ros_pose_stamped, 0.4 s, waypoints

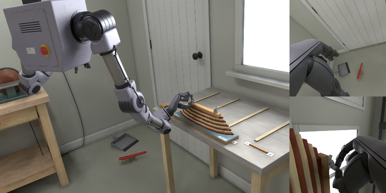R 479 -414 133, 34 -94 -2, 55 18 82, 0, tips 14 38 107, 21 53 109, 5 45 63, -12 42 56, -28 40 51. L 459 354 294, 1 0 -100, -100 1 -1, 96, tips 15 12 123, 26 -105 124, 5 -106 125, -16 -106 122, -39 -100 104. Base. Camera -684 -852 661, 78 51 -36, 50 -86 -13
right_pose: {position: {x: 0.4793, y: -0.4138, z: 0.1335}, orientation: {x: 0.634, y: 0.330, z: -0.095, w: 0.693}}
right_gripper: {position: 0.0000}
right_thumb: {thumb_x: 0.0139, thumb_y: 0.0377, thumb_z: 0.1072}
right_index: {index_x: 0.0214, index_y: 0.0532, index_z: 0.1086}
right_middle: {middle_x: 0.0050, middle_y: 0.0446, middle_z: 0.0635}
right_ring: {ring_x: -0.0117, ring_y: 0.0420, ring_z: 0.0559}
right_little: {little_x: -0.0276, little_y: 0.0397, little_z: 0.0511}
left_pose: {position: {x: 0.4594, y: 0.3536, z: 0.2937}, orientation: {x: -0.702, y: 0.712, z: -0.002, w: 0.004}}
left_gripper: {position: 0.0960}
left_thumb: {thumb_x: 0.0150, thumb_y: 0.0122, thumb_z: 0.1230}
left_index: {index_x: 0.0259, index_y: -0.1054, index_z: 0.1244}
left_middle: {middle_x: 0.0050, middle_y: -0.1062, middle_z: 0.1253}
left_ring: {ring_x: -0.0161, ring_y: -0.1063, ring_z: 0.1217}
left_little: {little_x: -0.0393, little_y: -0.1002, little_z: 0.1037}
base: {forward: 0.0000, left: 0.0000, turn_left: 0.000}

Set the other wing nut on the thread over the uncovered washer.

right_pose: {position: {x: 0.4793, y: -0.4138, z: 0.1329}, orientation: {x: 0.635, y: 0.331, z: -0.096, w: 0.692}}
right_gripper: {position: 0.0039}
right_thumb: {thumb_x: 0.0139, thumb_y: 0.0310, thumb_z: 0.1080}
right_index: {index_x: 0.0221, index_y: 0.0607, index_z: 0.1091}
right_middle: {middle_x: 0.0050, middle_y: 0.0441, middle_z: 0.0653}
right_ring: {ring_x: -0.0117, ring_y: 0.0412, ring_z: 0.0574}
right_little: {little_x: -0.0273, little_y: 0.0394, little_z: 0.0515}
left_pose: {position: {x: 0.4596, y: 0.3537, z: 0.2936}, orientation: {x: -0.702, y: 0.712, z: -0.002, w: 0.004}}
left_thumb: {thumb_x: 0.0150, thumb_y: 0.0120, thumb_z: 0.1231}
left_little: {little_x: -0.0397, little_y: -0.1001, little_z: 0.1038}
base: {forward: -0.0001, left: -0.0001, turn_left: 0.000}
